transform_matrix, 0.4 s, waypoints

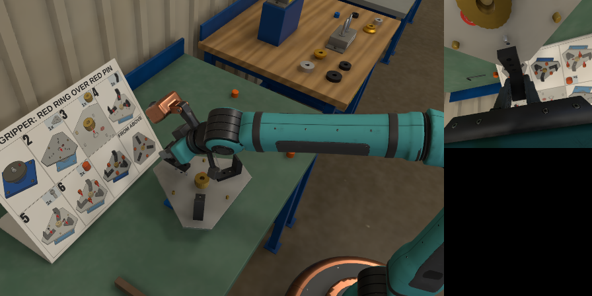R 595 397 124, 65 27 -71, -38 92 0, 23. Base. Camera 4 715 832, 54 -45 -72, -57 -82 8
matrix: -0.658 -0.382 0.649 0.595 -0.274 0.924 0.266 0.397 -0.701 -0.003 -0.713 0.124; gripper: 0.023
base: 0.000 0.000 0.000

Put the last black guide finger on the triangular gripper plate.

matrix: -0.660 -0.383 0.646 0.594 -0.275 0.924 0.267 0.397 -0.699 -0.001 -0.715 0.114; gripper: 0.000
